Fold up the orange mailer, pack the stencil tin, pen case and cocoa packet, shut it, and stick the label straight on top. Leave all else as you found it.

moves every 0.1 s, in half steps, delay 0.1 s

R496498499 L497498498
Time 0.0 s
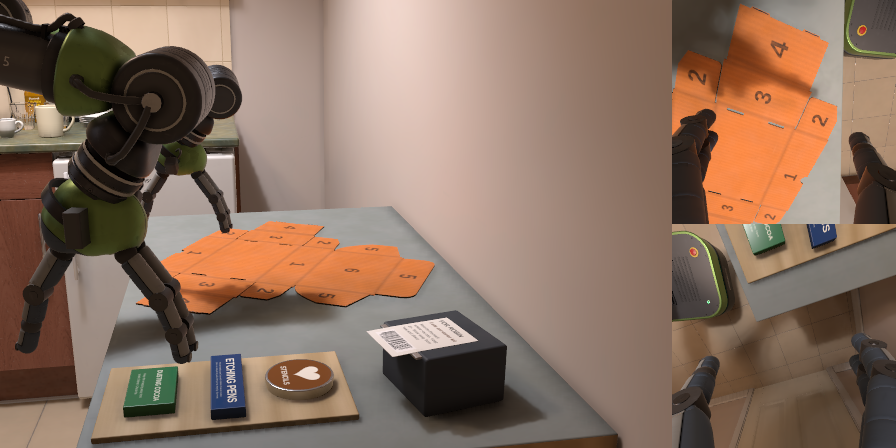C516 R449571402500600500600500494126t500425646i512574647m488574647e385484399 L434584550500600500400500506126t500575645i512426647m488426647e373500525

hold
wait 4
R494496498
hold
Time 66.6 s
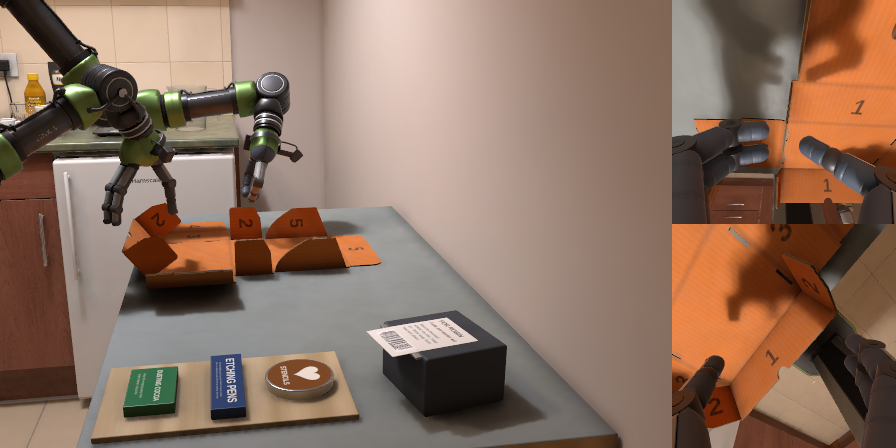C516 R411584569495600494441492420121t500430646i512568647m488569647e342556505 L455591619474596490518495402026t500522629i512479630m488480631e381539627

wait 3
R498500499
hold
R495502496 L496498499
hold
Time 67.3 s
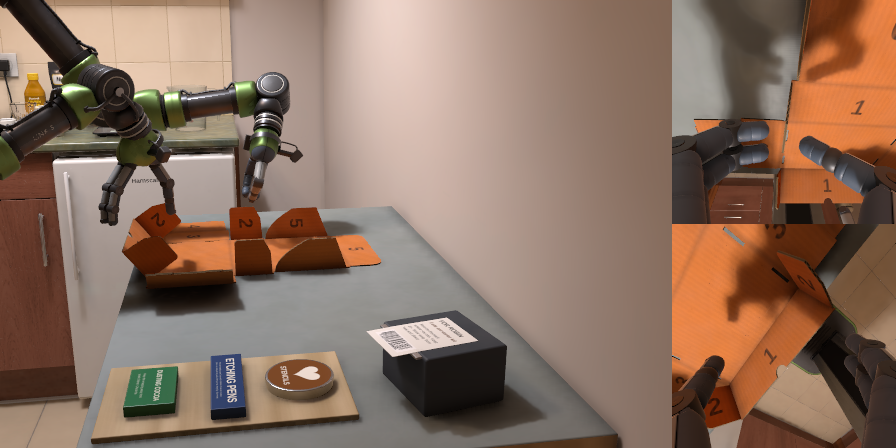C516 R411584569495600493440492421121t500430646i512568647m488569647e342556504 L455591619474596490518495402026t500522629i512479630m488480631e381539627

hold
L497498500
hold
hold
R500532490500502500500t500502501i500498501m500498501 L497514498t500498499i500501500m500501499
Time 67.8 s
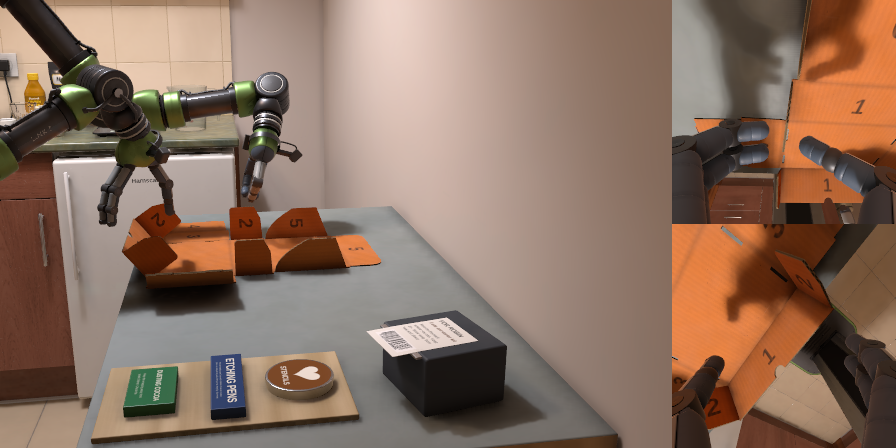C516 R410584569495600493440492420121t500430646i512568647m488569647e342556504 L454591619474596490519495402026t500522629i512479630m488480631e380539627

R500564483500504500500t500507501i500495501m500495501 L496530495t500496498i500503499m500503499
R499592482t500502501i500498501m500498501 L496542492500498500500t500498500i500501500m500501500
R498596489t500506501i500495501m500495501 L494546491t500495498i500504499m500504499
R498586496t500497499i500502499m500502499 L494546491t500499500i500501500m500501500
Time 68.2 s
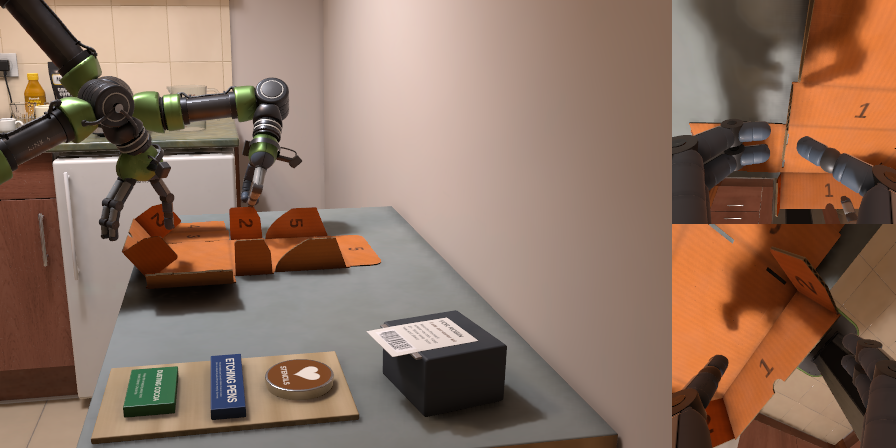C516 R410595567494600493439491421114t500434647i512565648m488566648e338555501 L454595618474596490519495402022t500519628i512480630m488481630e380540627

R497570498 L495544494500498500500t500495498i500504499m500505499
R498552499 L496530495t500497502i500504501m500504501
R498538499t500500499i500499499m500499499 L497516498m500504501
R502524501500498500500t500505501i500496501m500496501 Lt500497502i500504501m500504501
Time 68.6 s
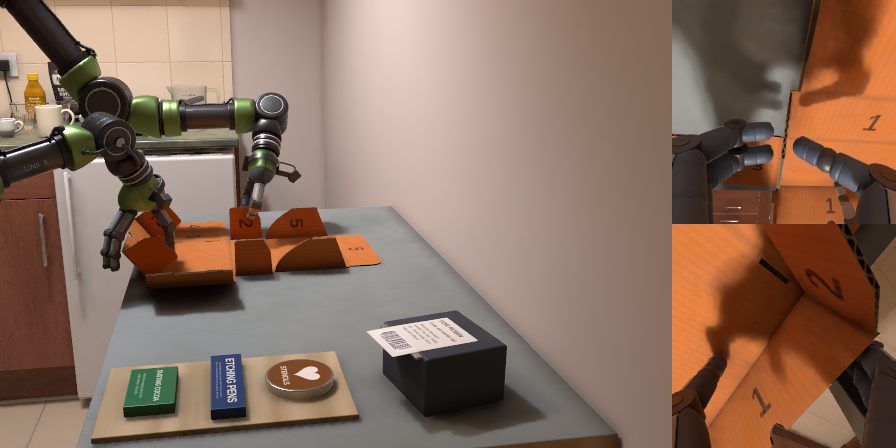C516 R410606567495600493439491422117t500432646i512566647m488567647e337555500 L453602617474596490520495402013t500515628i512484630m488485630e380540626

R502518501497496500500t500513502i500490502m500490502 Lt500496500i500505500m500505500
R504516501496494502500t500524503i500482503m500482503 Lt500495500i500505500m500505500
R504518501495492504500t500532502i500477502m500477502 Lt500495500i500505500m500505500
R504518498494490505500i500481501 Lt500495500i500505500m500505500
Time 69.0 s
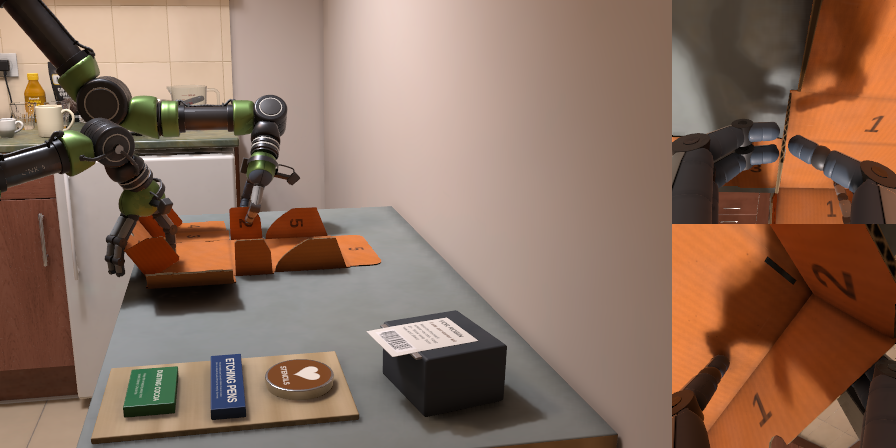C516 R412607568497600496440495420099t500439646i512555649m488554649e337555501 L453603617474596490520495402004t500511629i512489631m488490631e380540626

R501518496492488507500t500530499i500484499m500485499 L498498499500500497500t500495500i500505500m500505500
R500520493492488507500t500523498i500489498m500492498 L494492498502500487500t500499500i500503500m500501500
R499520492491488506500t500517498i500494498m500496498 L488488496506500472500t500494495i500504497m500506496
R500518493491488506500t500506499i500502499m500503498 L478484496508500459500t500488490i500508494m500510493
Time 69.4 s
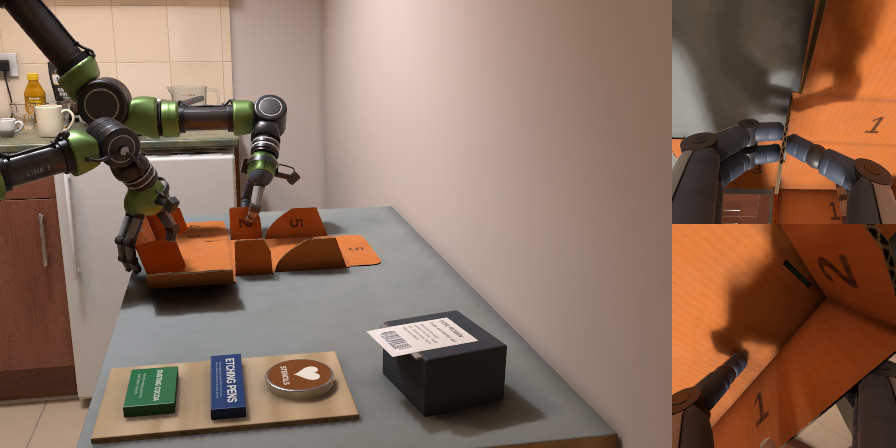C516 R414607569498600496445496417062t500458646i512538648m488537648e338555502 L453602618478597490520494402000t500509631i512492632m488492632e376543626

R500518493491488506500t500498500i500507500m500508499 L471480496511500448500t500484487i500511492m500513491
R500518493492490507500t500488500i500514499m500515499 L465480494510500438500
R501518496494490505500t500491501i500508500m500508500 L460484493507500433500i500511493
R504518498494490505500t500488501i500508499m500506500 L459490492504500434500t500486490
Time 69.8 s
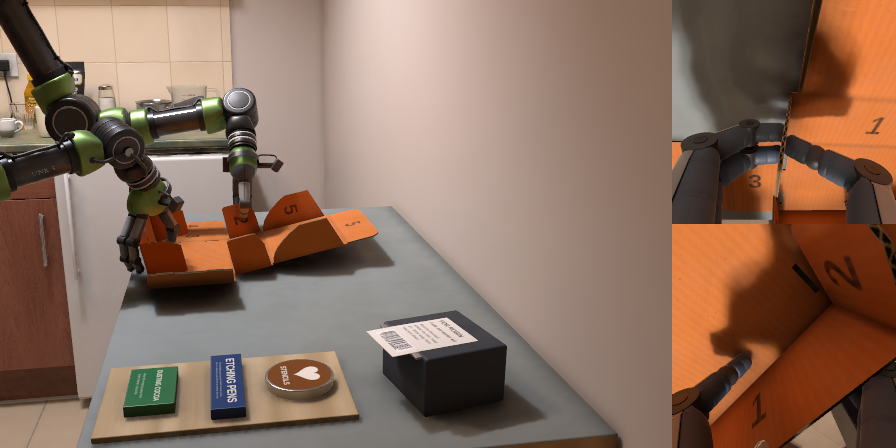C516 R414607569498600495450495413071t500458644i512546647m488546647e339555503 L450600617508600495518494402000t500507628i512493630m488493630e354552622

R506518502493490502500t500490501i500502500m500499500 L456494493502502437500
R506518502492490504500t500489502m500499500 L455500494499506447500
R506518502492492504500t500492501i500501500m500497500 L453504493498512459500
R508518503494492505500t500500499i500496500 L453510493498518466500
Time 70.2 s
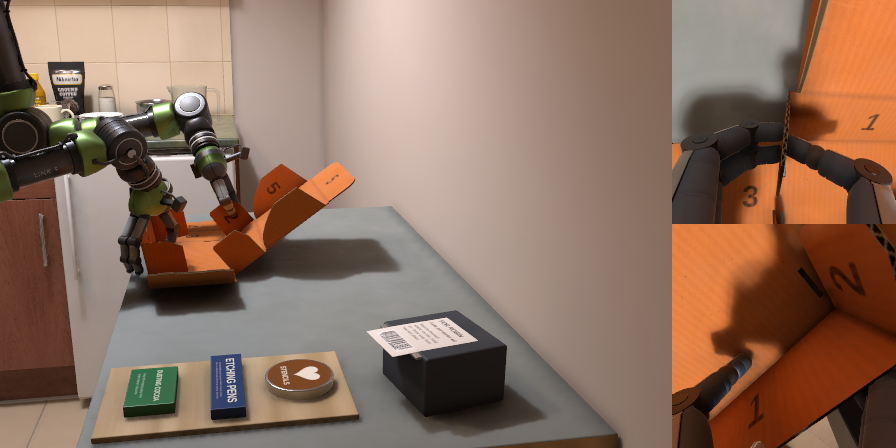C516 R415607569498600495455495411072t500460645i512550647m488548647e340556504 L444598616541591496513490401000t500507628i512493629m488493630e333556618

R508520503495492504500t500502499i500495500m500497500 L454516491500522470500
R506518502493494502500t500501499i500494500m500497500 L456520493504524464500
Rt500500499i500495501m500497500 L456524493507524456500
Rt500499498i500495500m500497500 L459526492513518452500
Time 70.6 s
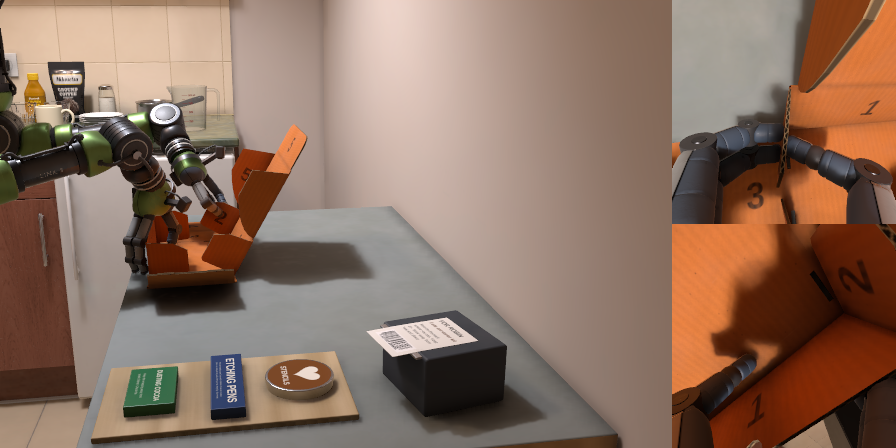C516 R416607570498600495459494409063t500465642i512547646m488544647e342556505 L438599616559581491499490401000t500507628i512492629m488492631e321556616

Rt500499498m500497500 L466526492516510455500m500514491
Rt500498498m500499500 L476520495512504469500
Rt500497499i500498500
Rt500497500i500499500m500501499
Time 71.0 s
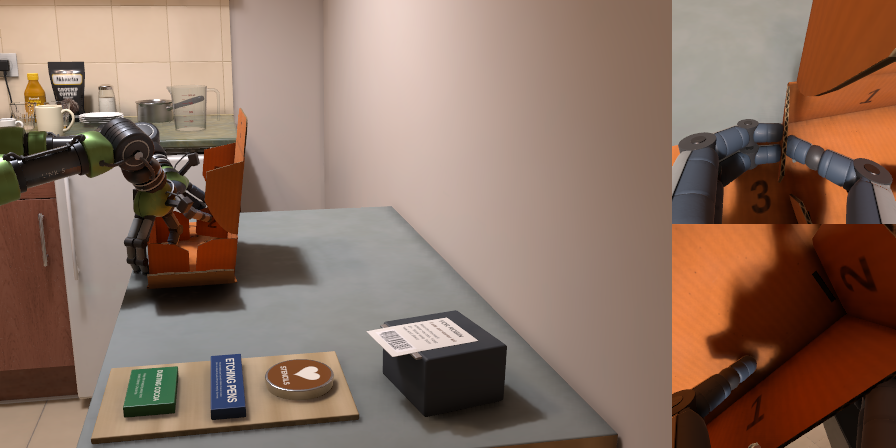C516 R416608570498600494459493409061t500465639i512545646m488542647e342556505 L434601615576565493492499400000t500507628i512492629m488493631e311554613

R500508497t500496501m500502500 L495508496500502500500
L495508496
hold
Ri500500501m500501500 Lt500487491i500512495m500514490
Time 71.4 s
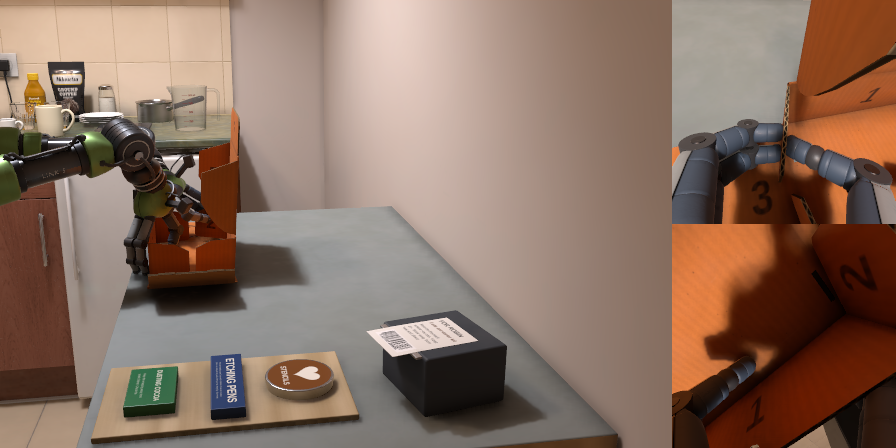C516 R416608570498600493459493409063t500464638i512545646m488544647e342556505 L434601615577563493492499400000t500507628i512492629m488493631e310554612

L494506498503506492500
L494506501506514475500
L493508502506518468500
Rt500495502i500499500 L494512501
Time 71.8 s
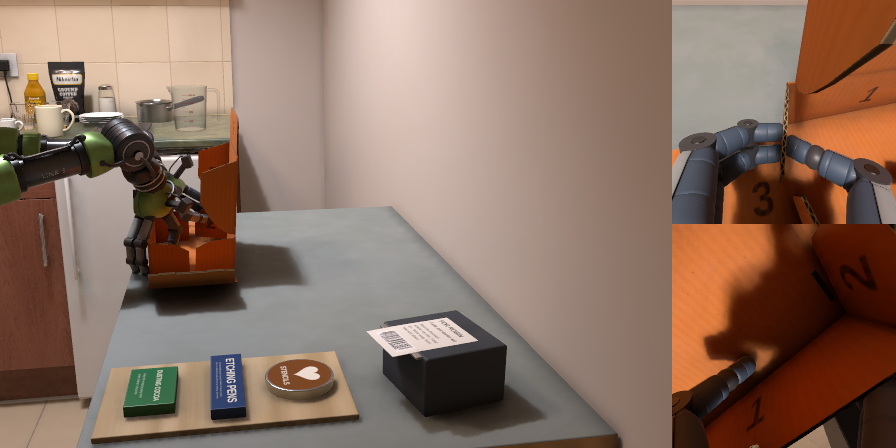C516 R416608570498600493459493409064t500464638i512546647m488544647e342556505 L434601615582557491488502401000t500507628i512492630m488493631e310554611

R499494494m500501500 L496514499
R497468490t500492504i500500499m500502500
R495434489499502502500t500489506i500502500m500504500
R495404494499504502500t500490505i500503500
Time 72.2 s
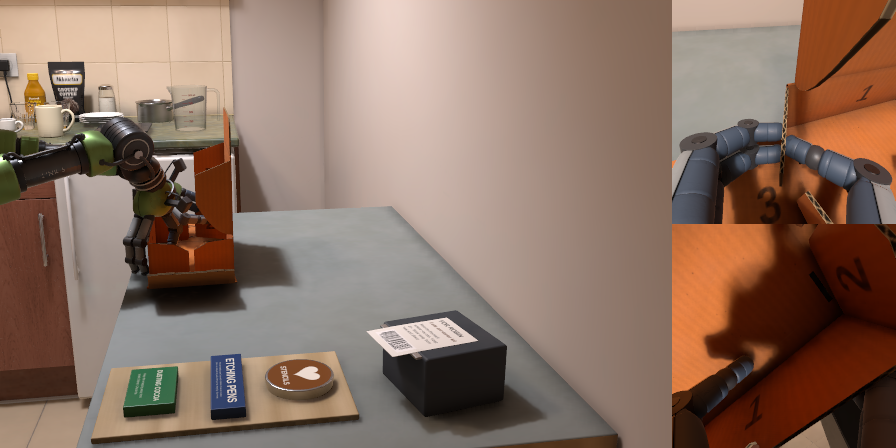C516 R416606569497600492459492409069t500459641i512546647m488545647e342556505 L433602616585551488484504401000t500507628i512492630m488493631e310554611

R502386497504502491500t500502499i500499500m500499500
R516378499517498473500t500512497i500492500m500493500
R526376499523498462500t500506496i500497500m500497500
R532374496520502463500t500509487i500491489m500491489
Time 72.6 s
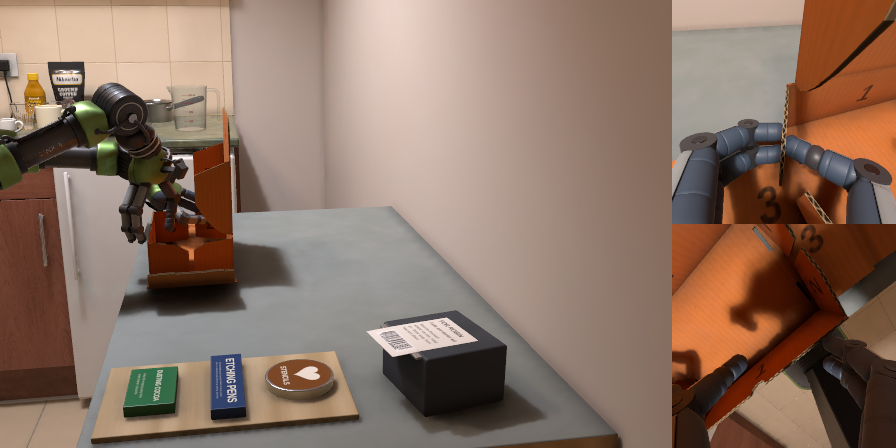C516 R417587569505600498458500409066t500460642i512543647m488544647e340556504 L433602616585551488484504401000t500507628i512492630m488493631e310554611

R536374494512506469500t500507488i500489484m500489484 Lm500514489
R538376493509510474500t500503493i500490485m500489485
R538376493507512478500t500503496i500497493m500497493
R538376493508512479500t500500499i500501500m500501500
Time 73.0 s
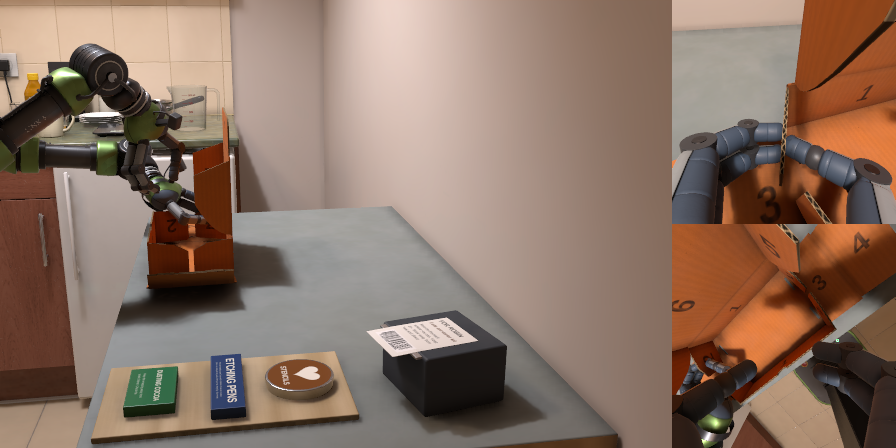C516 R424566568523597505457515411047t500467631i512531632m488531632e343556506 L433602616585551488484504401000t500507628i512492630m488493631e310554611

R544380497507516483500t500508496i500496500m500496500
R556388504509522491500t500501499i500498499m500498499
R571400515508528499500t500505498i500495497m500495497
R583414526508530506500t500498501i500500499m500500499
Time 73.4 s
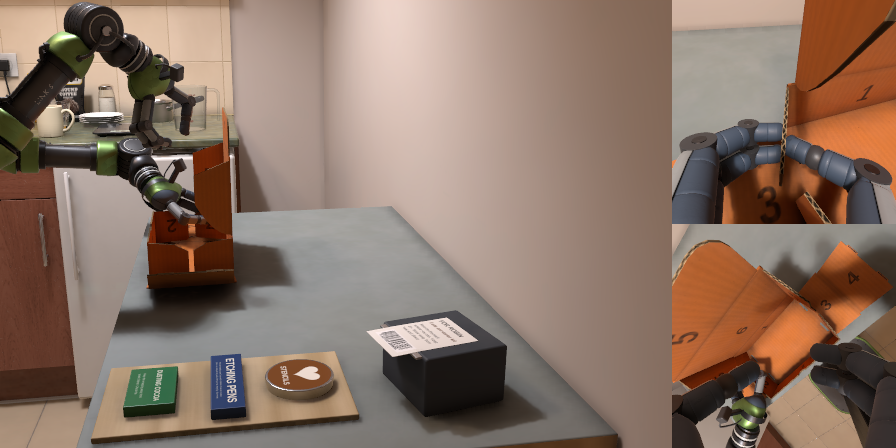C516 R432547568532595507450523417041t500471629i512530631m488530631e355555515 L433602616585551488484504401000t500507628i512492630m488493631e310554611

R591438542507528510500
R596466558505524514500
R581488555502518511500
R552496538t500499500
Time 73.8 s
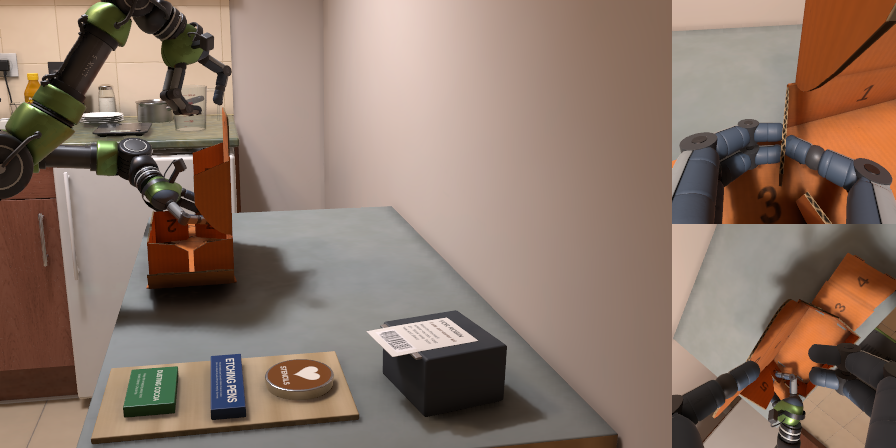C516 R447537576527596506436522427043t500470630i512530631m488530631e374550527 L433602616585551488484504401000t500507628i512492630m488493631e310554611

R523498517502504501500 Lt500488492i500512493
hold
hold
hold
